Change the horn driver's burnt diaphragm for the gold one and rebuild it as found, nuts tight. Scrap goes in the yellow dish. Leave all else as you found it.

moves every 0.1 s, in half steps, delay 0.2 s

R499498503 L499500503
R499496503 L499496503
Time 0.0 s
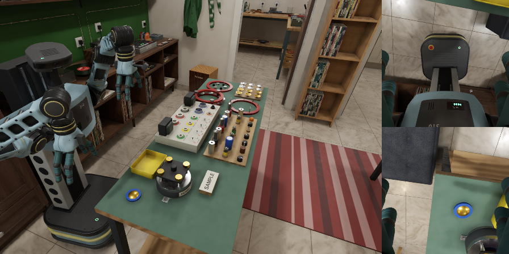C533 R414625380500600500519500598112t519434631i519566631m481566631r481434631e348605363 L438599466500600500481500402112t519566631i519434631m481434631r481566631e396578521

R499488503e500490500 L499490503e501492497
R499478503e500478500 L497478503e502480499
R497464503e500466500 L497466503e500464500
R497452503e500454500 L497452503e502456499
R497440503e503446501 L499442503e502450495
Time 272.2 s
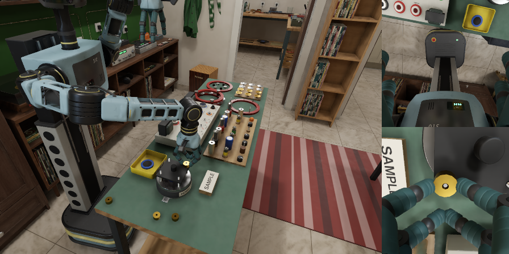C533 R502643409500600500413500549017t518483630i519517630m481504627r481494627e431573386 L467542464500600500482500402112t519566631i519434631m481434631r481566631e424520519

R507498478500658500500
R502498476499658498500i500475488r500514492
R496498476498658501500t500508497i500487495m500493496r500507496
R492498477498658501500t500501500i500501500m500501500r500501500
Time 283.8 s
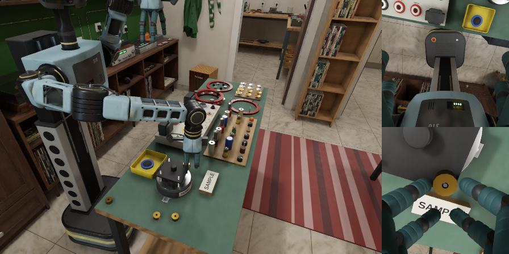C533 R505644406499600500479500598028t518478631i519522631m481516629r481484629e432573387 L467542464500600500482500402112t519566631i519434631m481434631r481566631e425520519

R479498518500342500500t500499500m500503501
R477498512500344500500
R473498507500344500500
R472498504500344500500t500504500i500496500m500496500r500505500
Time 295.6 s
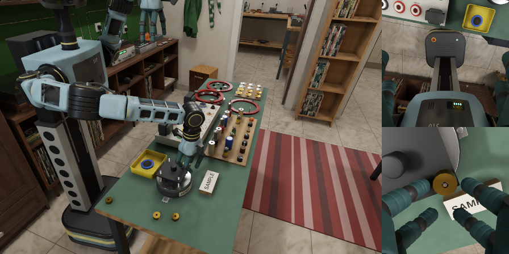C533 R504644402500600501568500573031t518477631i519524631m481519630r481481630e431571386 L467542464500600500482500402112t519566631i519434631m481434631r481566631e425520519

R496486499500494500500r500498500
R492468496500480500500m500501500
R483454487500452500500
R470454470500412500500
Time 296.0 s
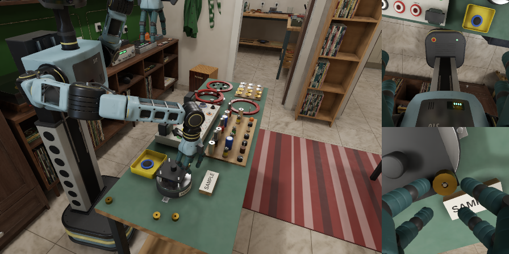C533 R504643402500600501567500574030t518477631i519523631m481522631r481478631e430570385 L467542464500600500482500402112t519566631i519434631m481434631r481566631e425520519

R456464454500380500500
R449474444500362500500
R445482439498356501500
R444488437498356501500
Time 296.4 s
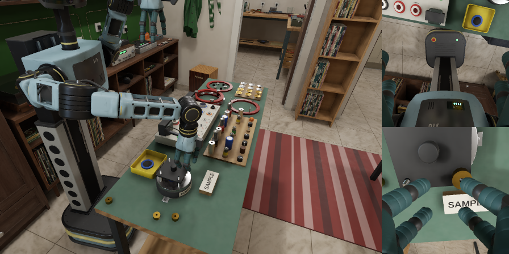C533 R499636397500600501524499597030t518477631i519523631m481523631r481477631e424567377 L467542464500600500482500402112t519566631i519434631m481434631r481566631e425520519

R443494440498354501500
R443500440500354500500
R443506440500354500500e444504456
R443512440499354503500
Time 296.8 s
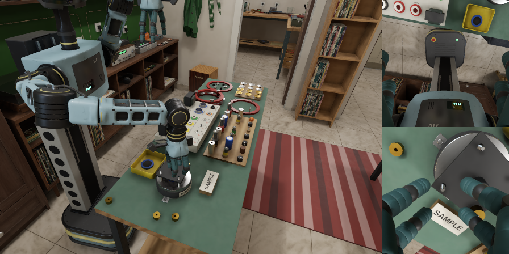C533 R490634386500600500446500584030t518477631i519523631m481523631r481477631e415568368 L467542464500600500482500402112t519566631i519434631m481434631r481566631e425520519

R445518441498354501500
R447526445498354501500
R450536448500354500500
R456546452498354501500
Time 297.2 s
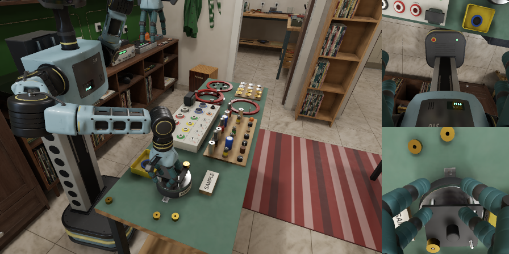C533 R481637376500600500402500517030t518477631i519523631m481523631r481477631e405570361 L467542464500600500482500402112t519566631i519434631m481434631r481566631e425520519

R463558460498354501500
R470566470498354501500e484522491
R481574481498374501500
R488578491500410500500
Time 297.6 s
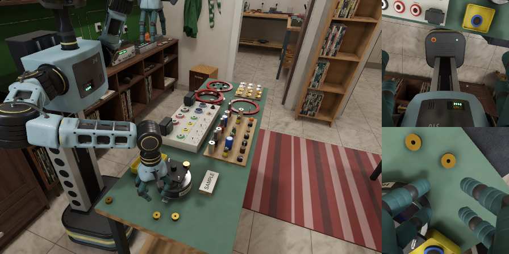C533 R474645368500600500420500439030t518477631i519523631m481523631r481477631e399574358 L467542464500600500482500402112t519566631i519434631m481434631r481566631e425520519

R493566498500450500500
R496540501500478500500
hold
R499502503
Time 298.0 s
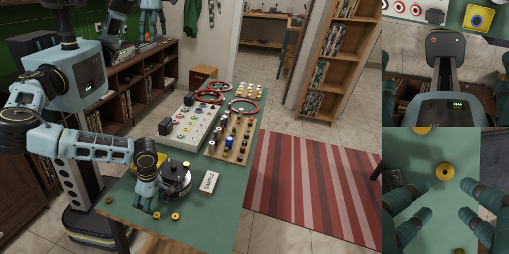C533 R472657366500600500459500409030t518477631i519523631m481523631r481477631e400577358 L467542464500600500482500402112t519566631i519434631m481434631r481566631e425520519

hold
hold
R499512503
R498524501
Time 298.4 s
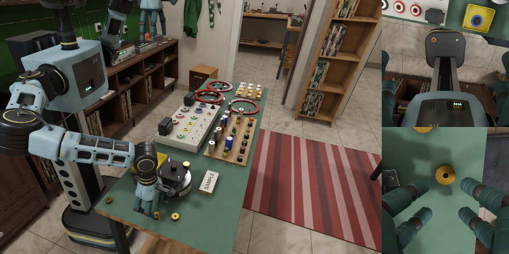C533 R472658366500600500461500408030t518477631i519523631m481523631r481477631e400577358 L467542464500600500482500402112t519566631i519434631m481434631r481566631e425520519

R496534501
R497532503
R497526503
R499518503
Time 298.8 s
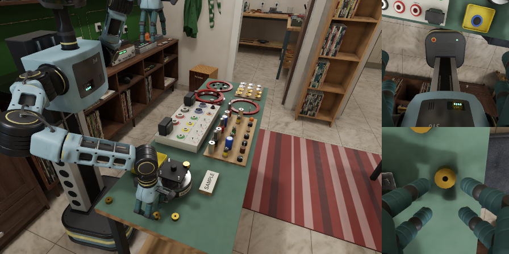C533 R472662366500600500460500408030t518477631i519523631m481523631r481477631e401579359 L467542464500600500482500402112t519566631i519434631m481434631r481566631e425520519

R499510503
hold
hold
Rt500505500i500495500m500496500r500504500
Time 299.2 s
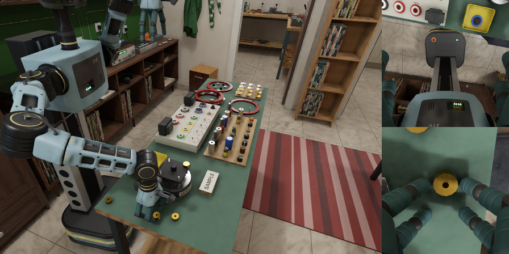C533 R472665367500600500460500408030t518477631i519523631m481523631r481477631e402580359 L467542464500600500482500402112t519566631i519434631m481434631r481566631e425520519

R498498501
Rt500505500i500495500m500496500r500504500
Rt500504500i500495500m500496500r500504500
Rt500501500i500499500m500499500r500501500
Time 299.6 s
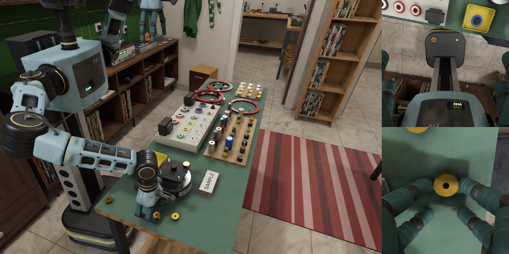C533 R472665366500600500460500408022t518481631i519520631m481520631r481480631e402580359 L467542464500600500482500402112t519566631i519434631m481434631r481566631e425520519

Rt500505498i500493497m500494498r500506498
Rt500509496i500487495m500489496r500511496
Rt500511495i500483493m500486494r500514494
R499496503t500510496r500510496
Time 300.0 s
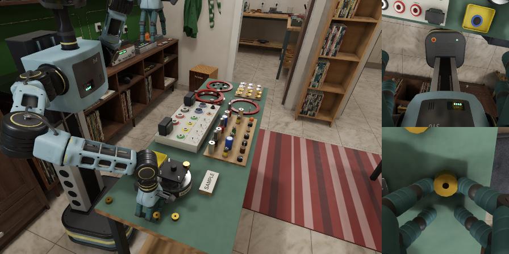C533 R472665366500600500460500408019t518483631i519518631m481516630r481484630e402580359 L467542464500600500482500402112t519566631i519434631m481434631r481566631e425520519

R499490503t500510497i500482494m500493498r500506498
R499482503i500482493m500496499
R499472503
R499468503
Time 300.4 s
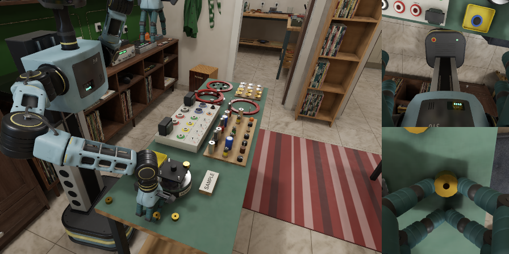C533 R472665366500600500460500408018t518484630i519518631m481506627r481493627e402580359 L467542464500600500482500402112t519566631i519434631m481434631r481566631e425520519

R499474503
R497484503i500484494m500497499
hold
hold
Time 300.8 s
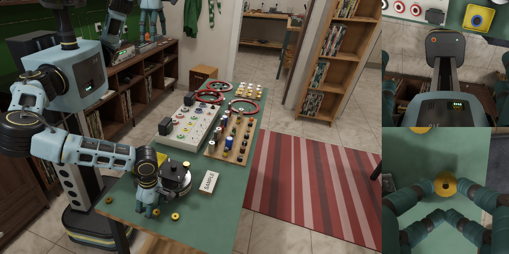C533 R472661366500600500460500408018t518483631i519517631m481506627r481493627e401578358 L467542464500600500482500402112t519566631i519434631m481434631r481566631e425520519

hold
R498478501t501509497i500485494m500498499r500502499
R499456503500492500500
R500434506500458500500
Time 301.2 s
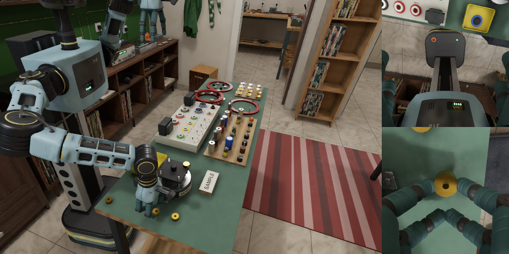C533 R472660366500600500460500408018t518483631i519518631m481506627r481493627e400578358 L467542464500600500482500402112t519566631i519434631m481434631r481566631e425520519

R500424513500418500500t500509497e493474498
R504422522500386500500
R505424532498370501500
R509430544498364501500
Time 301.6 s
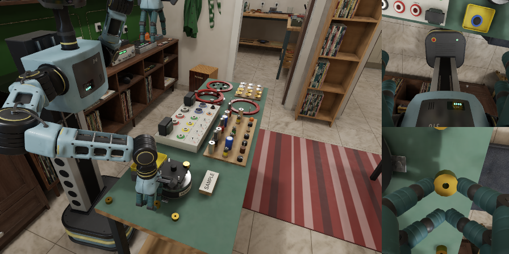C533 R472649368501600500495500400018t519483631i519518631m481506627r481493627e398575358 L467542464500600500482500402112t519566631i519434631m481434631r481566631e425520519

R512436553499362503500
R515442560501362502500
R515452567501362502500e529484515
R515466573500362500500e532482518
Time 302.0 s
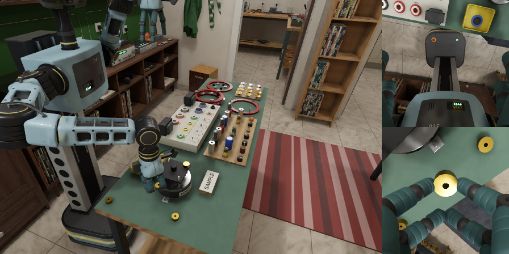C533 R475638375500600500566500425018t519483631i519518631m481506627r481493627e400572359 L467542464500600500482500402112t519566631i519434631m481434631r481566631e425520519

R516482575500364500500
R512506566500374500500
R509526550501388502500
R504528528500424500500
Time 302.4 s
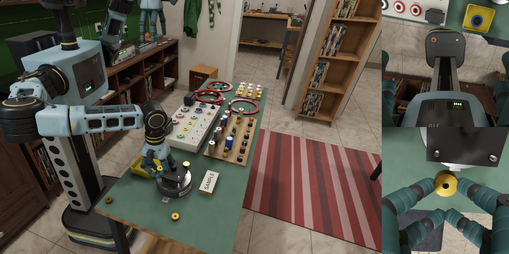C533 R477634387500600500600500492018t519483631i519518631m481506627r481493627e406570362 L467542464500600500482500402112t519566631i519434631m481434631r481566631e425520518

hold
R499504504500486500500
hold
hold
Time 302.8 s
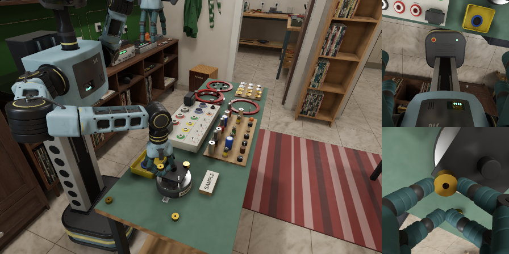C533 R478638390500600500597500525018t519483631i519518631m481506627r481493627e407571362 L467542464500600500482500402112t519566631i519434631m481434631r481566631e425520518

R499498503
R499502503
R498506501
R498510501
R498510501i501484494
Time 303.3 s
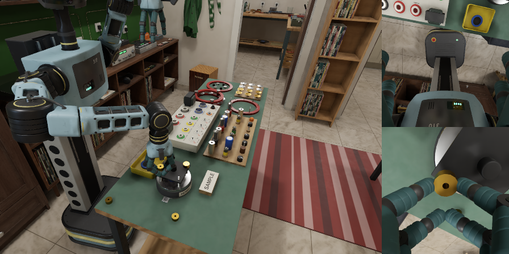C533 R478638390500600500597500525018t519483631i519518631m481506627r481493627e408572363 L467542464500600500482500402112t519566631i519434631m481434631r481566631e425520518

R497512503i501484494
R497512503i501485494
R497510503i501485494
Ri501485494
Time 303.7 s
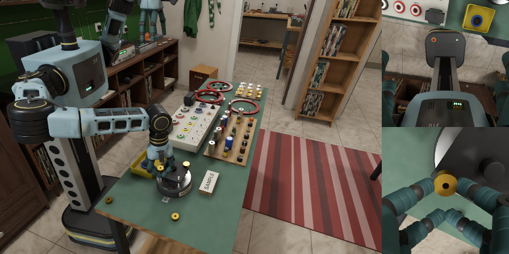C533 R478640390500600500597500525018t519483631i519517631m481506627r481493627e408572363 L467542464500600500482500402112t519566631i519434631m481434631r481566631e425520518

Ri502484494
Ri502484494
R499498503i502484494
Ri502485494
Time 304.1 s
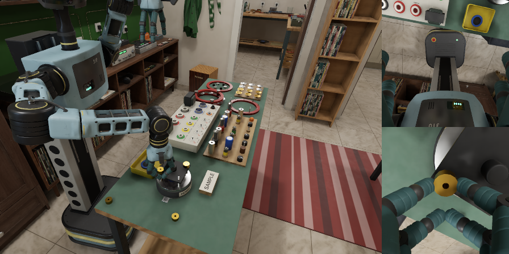C533 R478642390500600500597500525018t519483631i519518631m481506627r481493627e408573363 L467542464500600500482500402112t519566631i519434631m481434631r481566631e425520518

Ri502485494
R499504503i502485494
R497508503500508500500i502484494
R492508501500546500500i502484494
R484502502499592498500i502484494e492498494
R478498504499630498500i502485494e484496491
R475496509499646498500i502485494e485490493
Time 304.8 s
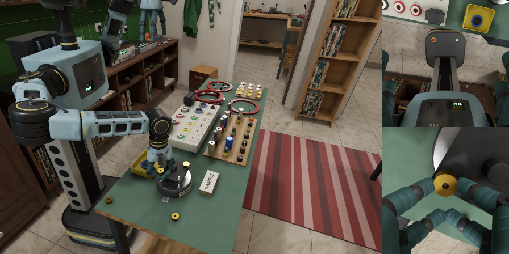C533 R477643390500600500600500505018t519483631i519517631m481506627r481493627e407573362 L467542464500600500482500402112t519566631i519434631m481434631r481566631e425520518

R477498514502652499500i502485494
R481498517502652499500i502485494
R485498522502654499500i502485494
R488498525500654500500i502486494
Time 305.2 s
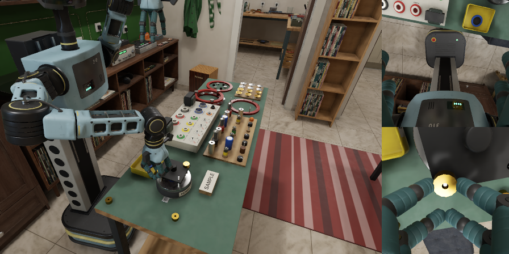C533 R474643391500600500571500430018t518483631i519517631m481506627r481493627e405572361 L467542464500600500482500402112t519566631i519434631m481434631r481566631e425521518

R492498526500652500500i502486494e508496504
R499498526500652500500i502486494e513492508
R503498527500652500500i502485494e516492509
R509498525500652500500i502485494e519492512
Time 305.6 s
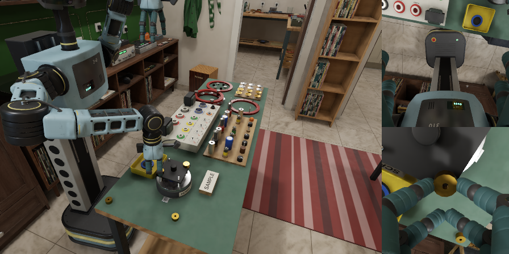C533 R472643395500600500493500400018t518483631i519517631m481506627r481493627e406572361 L467542464500600500482500402112t519566631i519434631m481434631r481566631e425520519

R514498523500652500500i503485494
R517498519499652498500t500507498i502489496m500499499r500502499
R520498514499654498500t500502499i501496499m500499500r500501500
R520498510499638498500t500499500i500501500m500501500r500499500
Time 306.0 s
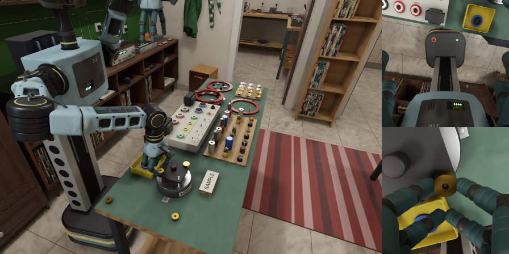C533 R474643398500600500420500440018t518483631i519517631m481507627r481493627e409571363 L467542464500600500482500402112t519566631i519434631m481434631r481566631e425520519

R508498504500558500500t500497500i500503500m500503500r500497500e512494509
R492498501500464500500t500495500i500504500m500505500r500495500
R480498497500390500500t500494500i500505500m500511502r500490502
R478498491500358500500t500497500i500503500m500511503r500489503
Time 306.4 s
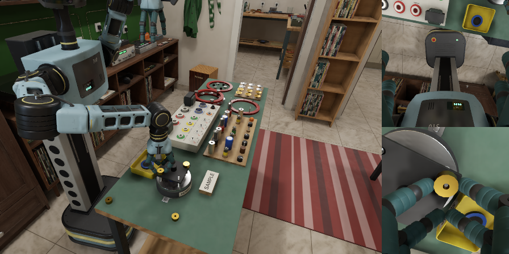C533 R476643399500600500402500481025t518480631i519521631m481509627r481490627e410570365 L467542464500600500482500402112t519566631i519434631m481434631r481566631e425520519

R480498486500350500500i500501500m500510503r500490503
R483498483500348500500
R487498481498348501500m500504501r500496501e484500491
R492498477498348501500
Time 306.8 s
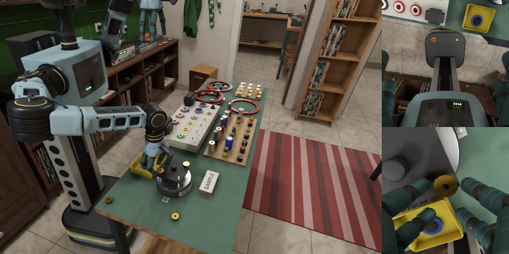C533 R473643397500600500446500416031t518477631i519523631m481520630r481479630e407572362 L467542464500600500482500402112t519566631i519434631m481434631r481566631e425520519

R498498477498348501500
R503498478500348500500
R508500480500348500500
R511500483500348500500e505502502
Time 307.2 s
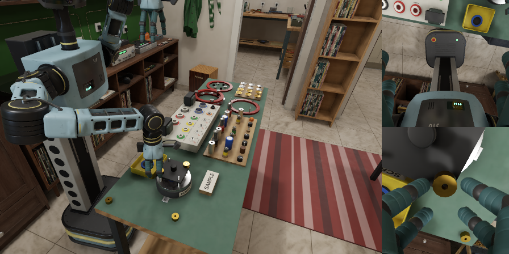C533 R473643393500600500529500404031t518477631i519523631m481522631r481478631e405572361 L467542464500600500482500402112t519566631i519434631m481434631r481566631e425520519

R516498486500348500500e510502505
R520498491500348500500t500505500i500495500m500496500r500504500e516498509
R521498495500348500500
R521498499500356500500t500505500i500495500m500496500
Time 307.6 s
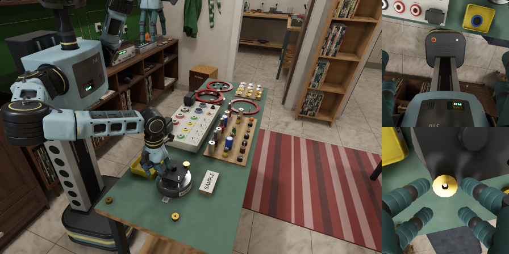C533 R475643390500600501591500459029t518478631i519522631m481522631r481478631e406572361 L467542464500600500482500402112t519566631i519434631m481434631r481566631e425520519

R516498503500394500500t501500500i500495500m500496500r500504500
Rt500505498i500491497m500493498r500507498
Rt500517493i500475488m500476489r500524489
Rt500527486i500463477m500465478r500535478
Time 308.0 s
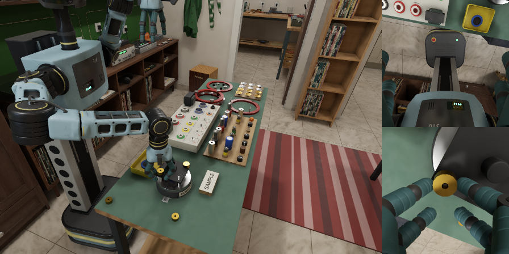C533 R478643390500600501597500523020t519481631i519518631m481516630r481484630e408573363 L467542464500600500482500402112t519566631i519434631m481434631r481566631e425520519

Rm500472481r500528482
Rt500524489i500466480m500479487r500521487
Rt500522490i500468482m500481489r500519489
Rt500521491i500469483m500482490r500517490
Rt500520492i500470484m500483491r500516491
R499494503t500519492i500471485m500484491r500515491
Ri500473486m500486492r500514492
Rt500517493i500474487m500487493r500513493
Rt500516494i500476489m500489494r500511495
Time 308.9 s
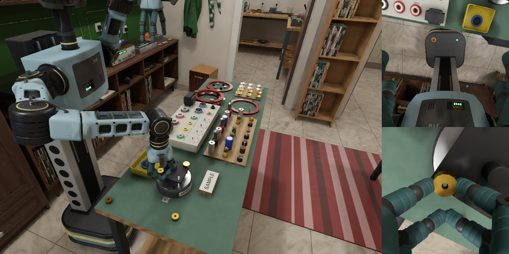C533 R478643390500600501597500525017t519483630i519516630m481505627r481494627e408573363 L467542464500600500482500402112t519566631i519434631m481434631r481566631e425520519

hold
Rt499515494i501477490m500490495r500510495
R494496502500524500500i501478490m500491495r500509495
R486496503499570498500t500514495i501479491m500492496r500508496
R480496503499614498500i501480491m500493496
R477496506500640500500t500513495r500507496e487492494
R476496510500650500500i501481492m500493497r500507497
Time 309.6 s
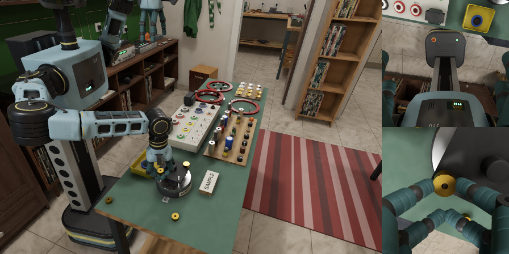C533 R477643390500600500600500496017t518483630i519516631m481506627r481494627e407573362 L467542464500600500482500402112t519566631i519434631m481434631r481566631e425520519

R478496516500652500500t500513496i501481492
R482496521500654500500i501481492
R485496524502652499500
R490496525502652499500t501512496i501482493m500495498r500505498e505496502
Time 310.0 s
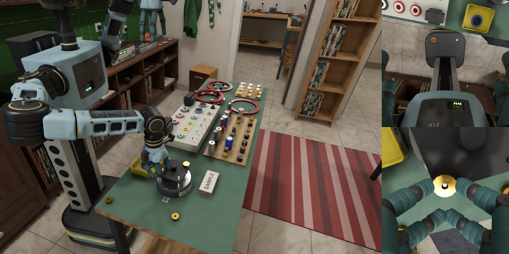C533 R473643392500600500563500422018t518483631i519517631m481506627r481494627e405572361 L467542464500600500482500402112t519566631i519434631m481434631r481566631e425521518

R495496527500652500500t501510496i501484493m500496498r500504498e511492507
R501498527500654500500t500509497i501485494m500498499r500502499e516490509
R507498527499654498500t500508497i501486495m500499499r500501499e519492512
R510498524499652498500i501487496r500501500
